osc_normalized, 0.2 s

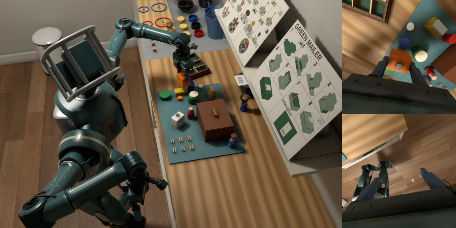R 259 -372 1119, 0 0 -100, 0 -100 0, 110. L 383 424 977, 0 -1 -100, 57 -82 1, 56. Base. Camera 430 -1031 2242, -6 68 -73, 100 4 -4

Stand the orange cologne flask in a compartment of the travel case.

[0.000, 0.000, 0.000, 0.000, 0.000, 0.000, -1.00, 0.077, 0.222, 0.013, -0.012, 0.005, 0.375, 0.15, 0.000, 0.000, 0.000]
